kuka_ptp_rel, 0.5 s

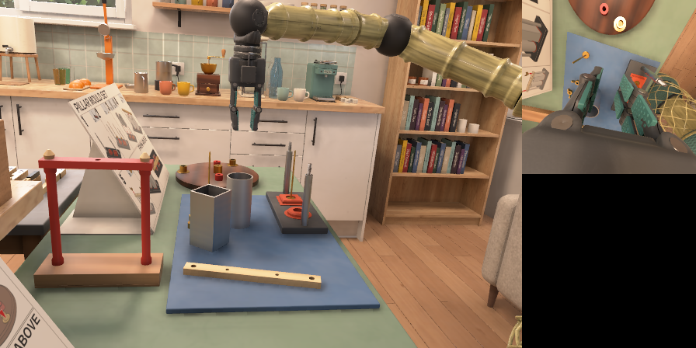R joints 112 29 73 78 111 89 -61, 869 -124 213, -1 0 -100, -96 -28 1, 32. Torso joints 530. Camera 692 850 378, 13 -95 -28, -99 -15 7

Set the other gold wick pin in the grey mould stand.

PTP_REL {A1 -4.59, A2 -6.66, A3 -0.71, A4 -14.42, A5 -0.78, A6 -0.53, A7 -7.50}
